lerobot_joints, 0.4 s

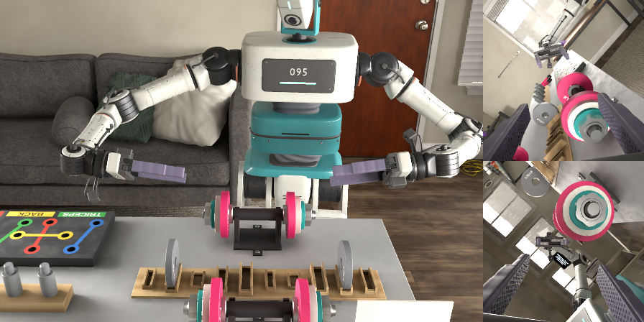R joints 50 62 -51 66 -26 95 50, 458 -282 176, -7 99 -15, -81 -14 -56, 93. L joints 26 55 -30 106 -46 57 -115, 432 97 177, 8 -99 -14, -75 3 -66, 94. Torso joints 313. Base. Camera 1555 -27 752, -90 -8 -43, -9 100 0
{"right_j1.pos": 49.8, "right_j2.pos": 62.4, "right_j3.pos": -50.8, "right_j4.pos": 66.3, "right_j5.pos": -25.7, "right_j6.pos": 94.9, "right_j7.pos": 49.6, "right_grip.pos": 73, "left_j1.pos": 25.7, "left_j2.pos": 54.7, "left_j3.pos": -29.6, "left_j4.pos": 106.3, "left_j5.pos": -46.0, "left_j6.pos": 57.3, "left_j7.pos": -115.0, "left_grip.pos": 73, "t1.pos": 312.9, "forward.pos": 0.0, "left.pos": 0.0, "turn_left.pos": 0.0}

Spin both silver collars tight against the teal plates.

{"right_j1.pos": 50.1, "right_j2.pos": 62.9, "right_j3.pos": -50.5, "right_j4.pos": 66.8, "right_j5.pos": -25.3, "right_j6.pos": 95.2, "right_j7.pos": 50.3, "right_grip.pos": 73, "left_j1.pos": 25.7, "left_j2.pos": 55.4, "left_j3.pos": -28.9, "left_j4.pos": 106.9, "left_j5.pos": -45.3, "left_j6.pos": 57.5, "left_j7.pos": -114.5, "left_grip.pos": 73, "t1.pos": 312.8, "forward.pos": -0.1, "left.pos": 0.1, "turn_left.pos": 0.0}
